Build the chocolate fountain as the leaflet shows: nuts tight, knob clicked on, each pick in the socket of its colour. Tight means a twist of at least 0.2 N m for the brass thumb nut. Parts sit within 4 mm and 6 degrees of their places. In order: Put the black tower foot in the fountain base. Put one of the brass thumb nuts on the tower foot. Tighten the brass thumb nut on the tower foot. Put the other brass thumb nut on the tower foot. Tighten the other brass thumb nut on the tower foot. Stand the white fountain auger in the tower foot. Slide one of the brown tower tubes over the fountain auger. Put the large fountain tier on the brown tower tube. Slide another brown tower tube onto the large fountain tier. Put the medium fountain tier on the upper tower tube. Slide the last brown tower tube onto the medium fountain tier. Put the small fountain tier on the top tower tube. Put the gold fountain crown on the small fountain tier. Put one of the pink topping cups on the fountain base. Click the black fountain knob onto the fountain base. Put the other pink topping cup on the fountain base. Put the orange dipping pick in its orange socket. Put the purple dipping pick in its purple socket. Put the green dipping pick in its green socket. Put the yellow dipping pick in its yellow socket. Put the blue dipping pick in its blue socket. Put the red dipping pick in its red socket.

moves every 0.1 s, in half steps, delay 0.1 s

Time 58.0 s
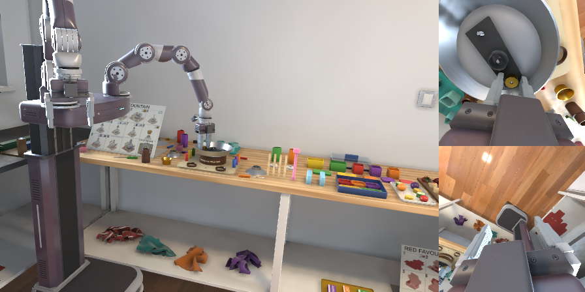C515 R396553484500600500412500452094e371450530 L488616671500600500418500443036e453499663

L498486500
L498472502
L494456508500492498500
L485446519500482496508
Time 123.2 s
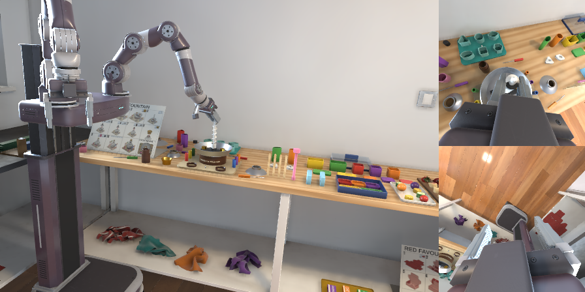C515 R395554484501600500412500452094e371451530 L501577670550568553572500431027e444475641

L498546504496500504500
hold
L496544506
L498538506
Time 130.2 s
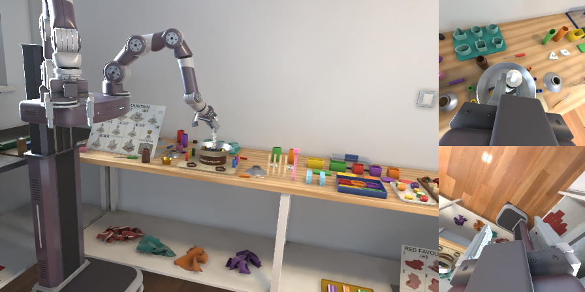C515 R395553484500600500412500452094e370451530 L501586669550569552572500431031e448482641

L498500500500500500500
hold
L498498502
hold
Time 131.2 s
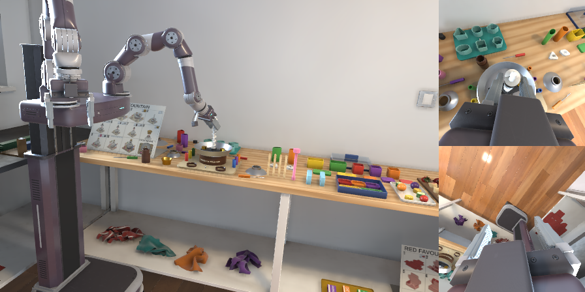C515 R396553484500600500412500452094e371451530 L500586668550569552572500431038e447482640

L469460473500504500500
L455464480502510498500
L444476497502514496516
L435490515502520496500
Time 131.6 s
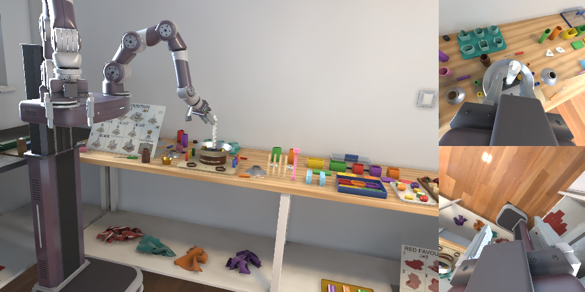C515 R395554484500600500412500452094e371451530 L493579664553568550569500427039e442475638

L429500531504524494500
L432510545504524494500
L440518553502524494500
L457524560502524494500
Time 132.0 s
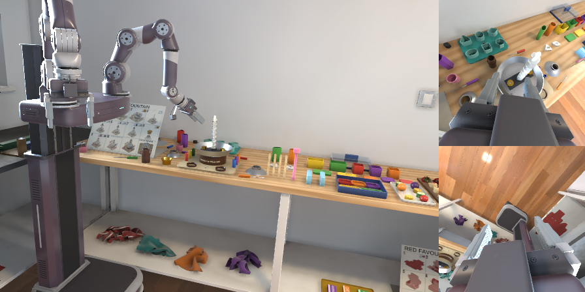C515 R395553484500600500413500452094e371451530 L479579671563565542556499417054e436473645

L471530565504524494500
L492536572504524494500
L510540578504526494500
L530542579504528492500
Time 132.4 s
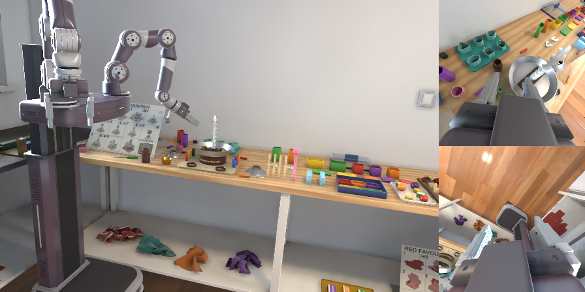C515 R395553484500600500412500452094e371451530 L475586685573561531540499408054e435481666

L544546578504528492500
L556548573502518496500
L563548565
L563548551
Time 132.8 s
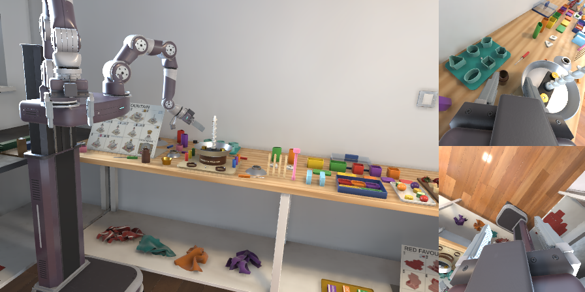C515 R395553485500600500412500452094e371451530 L485596701579557520525499403054e433494685

L556546539502500500500
L539542524
L523538513
L510526504
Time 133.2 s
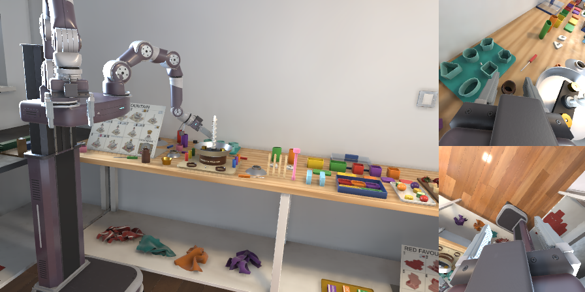C515 R396553485500600500413500452094e371451530 L495606709580557520525500403054e437505689

L504516500
hold
hold
hold
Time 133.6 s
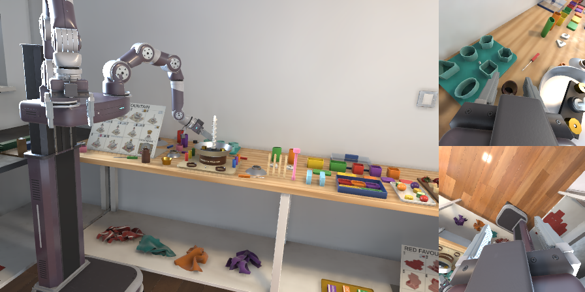C515 R396553485500600500413500452094e371451530 L496610709579557521525500403054e438510689

L498498498
hold
L498498496
hold
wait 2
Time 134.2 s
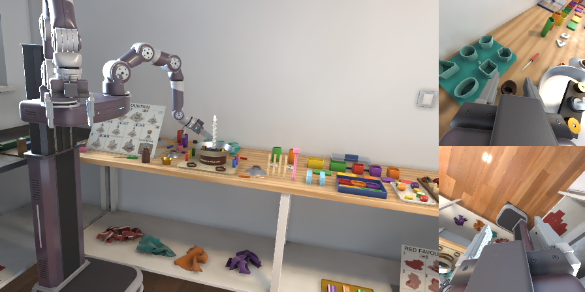C515 R396553485500600500412500452094e371451530 L496610709579557521525500403054e438509689

L502510500
L504526500
L502536500
L500538500
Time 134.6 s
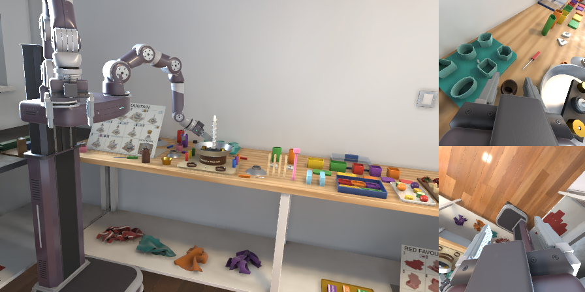C515 R395553485500600500413500452094e371451530 L497612709579557520525500403054e439512689

L498530500
L498520498
L496508498
hold
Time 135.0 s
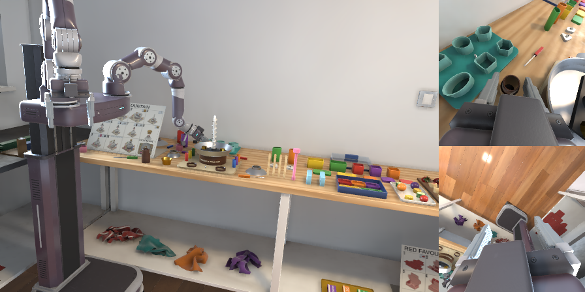C515 R396553485500600500412500452094e371451530 L497620709579557520525500403054e440519689

L498498500
L498498500500500500478
hold
hold
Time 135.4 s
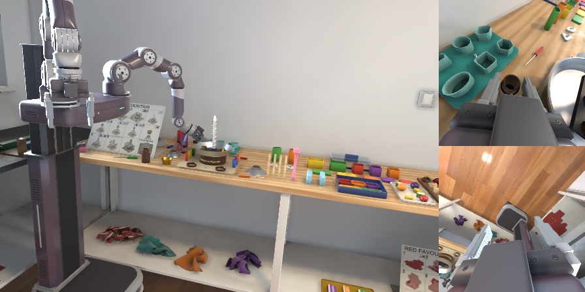C515 R396553485500600500412500452094e371451530 L497620709579557521525500403035e440519689

hold
hold
L500498498500500500496
hold
hold
L498498500
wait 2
L498498500
L498498502
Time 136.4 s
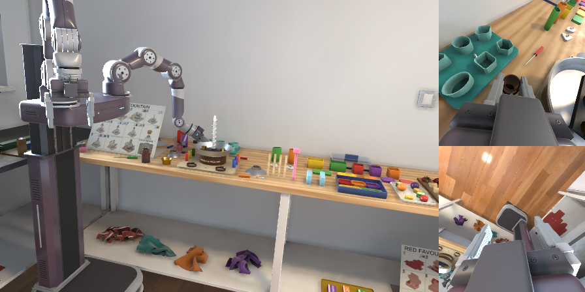C515 R396553485500600500412500452094e371451530 L497620709579557520525500403035e440519689

hold
hold
hold
L498488498
L498474498
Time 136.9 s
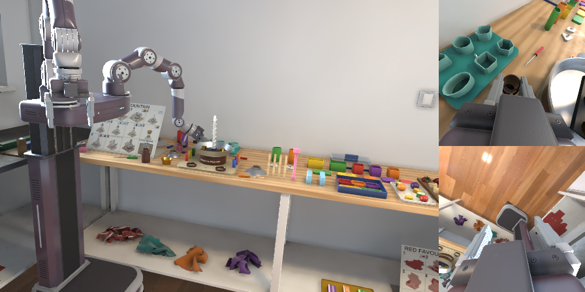C515 R396553485500600500412500452094e371451530 L497620709579557520525500403035e440519690

L500450498
L500428496
L502408490
L501396482
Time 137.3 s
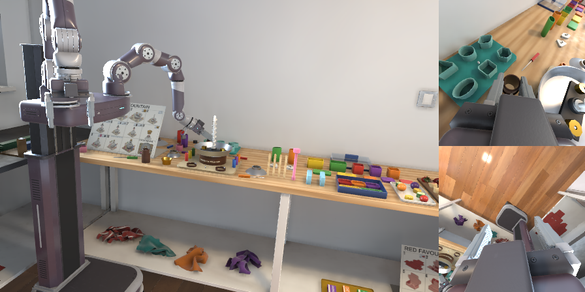C515 R396553485500600500412500452094e371451530 L497608709579557521525500403035e439510688

L503390476
L503390472
L504394464500500500500
L504396460
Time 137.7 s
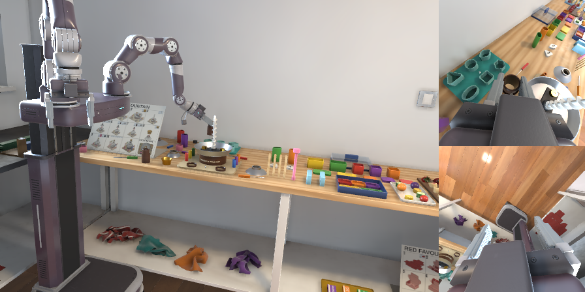C515 R396553485500600500412500452094e371451530 L498586703579557521525500403035e435490682

L506396456
L506398450
L505402444
L507408438
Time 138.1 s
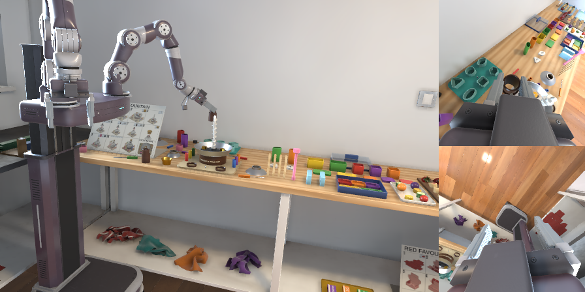C515 R396553485500600500412500452094e371451530 L498568695579558521526500403035e429471670

L509416430
L510428421
L510450421500500500500
L509476430
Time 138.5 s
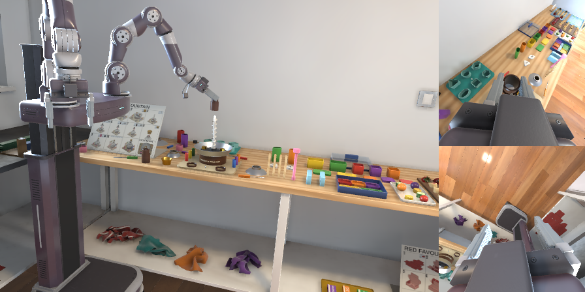C515 R395553484500600500412500452094e371451530 L500549678579557521526500403035e420459657

L507500448
L504518468
L501522484
L500516496
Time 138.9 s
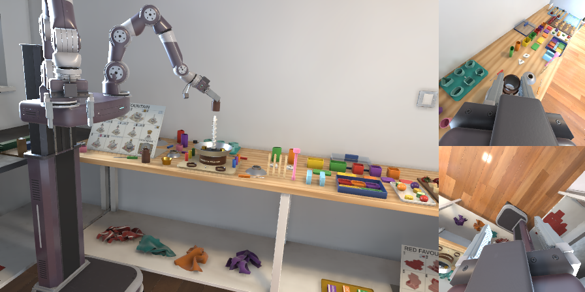C515 R396553484500600500413500452094e371451530 L502550669579558521526500403035e420458651

hold
hold
hold
L496504502
L494512502
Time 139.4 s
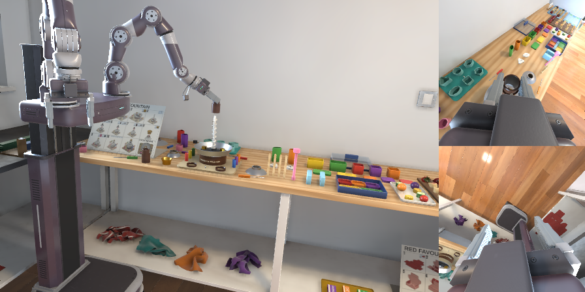C515 R396553484500600500412500452094e371451530 L502552668579558521526500403035e421459651

L496522502
L498530502
L498534502
L496540500
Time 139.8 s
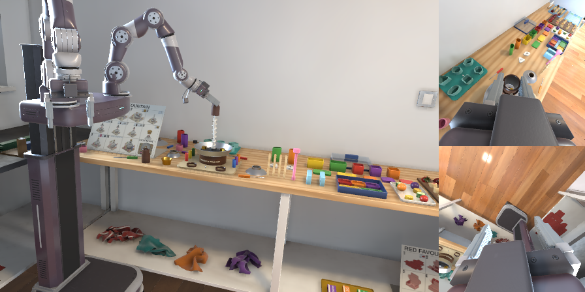C515 R395553484500600500412500452094e371451530 L501555669579558521526500403035e424462651

L498550500
L498560500
L496566500
L496568500500500498500
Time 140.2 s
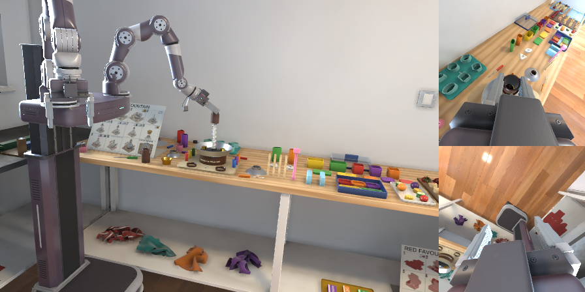C515 R395553484500600500413500452094e371451530 L502565669579558521526500403035e431469653

L496568500
L498566500e543560510
L498566500e542558508
L496566500
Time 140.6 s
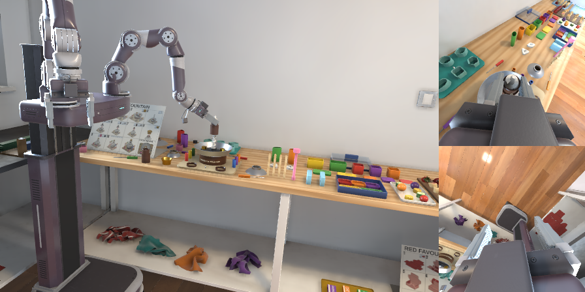C515 R396553484500600500413500452094e371451530 L502582669579557521526500403035e440482654

L496566500
L496560500
L496546500
L496528500
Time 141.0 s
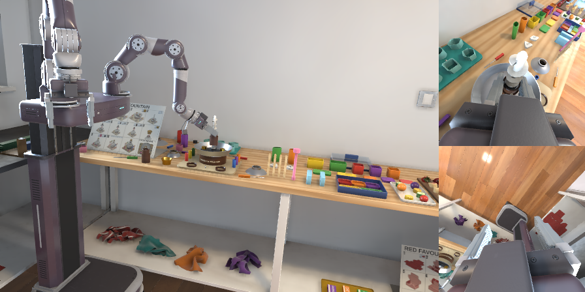C515 R396553484500600500413500452094e371451530 L502596669579557521526500403035e447495656

L496520500
L498518500
L498510500
hold
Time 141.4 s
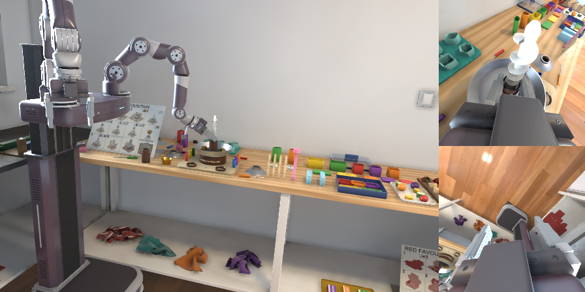C515 R395553484500600500412500452094e371451530 L501601669580557521526500403035e449500656

hold
L498498500500500500500
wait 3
L498500500500500500513
hold
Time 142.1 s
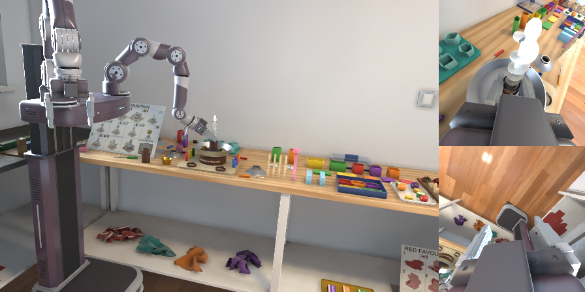C515 R396553484500600500412500452094e371451530 L502601669580557521526500403035e449500656

L498500502500500502500
hold
hold
hold
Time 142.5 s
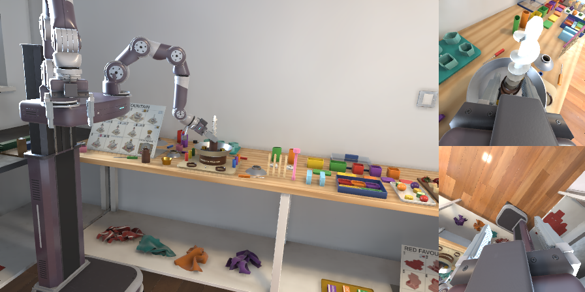C515 R396553484500600500412500452094e371451530 L502602669579557521526500403048e449500656

L488490497
L476482493
L459470490502502500500
L447462487506506502516
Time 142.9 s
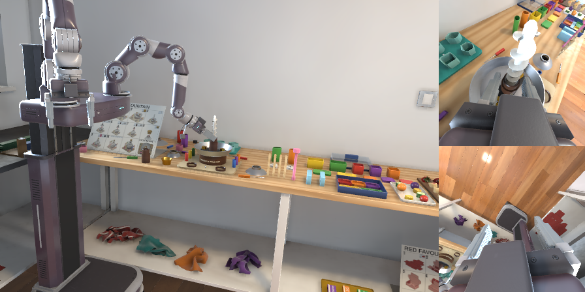C515 R396553484500600500413500452094e371451530 L498599668579557521526501403048e448498656

L441454489516514505500
L442452493524522509500
L444450501528524509500
L446450511530526509500
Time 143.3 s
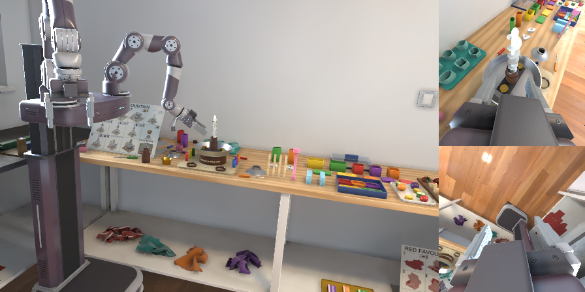C515 R395553484500600500412500452094e371451530 L488591666579558520516511402064e443489655

L451450522530526509500
L458448534530526509500
L464450546528524509500
L470454551528526509500
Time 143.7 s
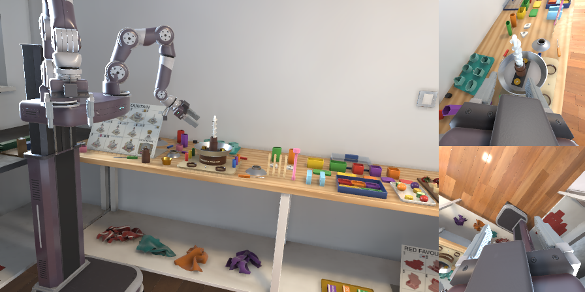C515 R396553484500600500412500452094e371451530 L477580671579559518495535407064e434478660

L475458557530526509500
L479464563530526509500
L485468567528526509500
L487470569528524509500
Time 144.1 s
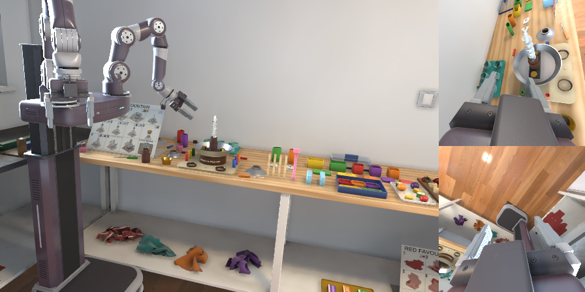C515 R395553484500600500412500452094e371451530 L472571683578560516475553419064e422469669

L487472569528524509500
L489476571528526507500
L490480573528526507500
L490484573530526509500
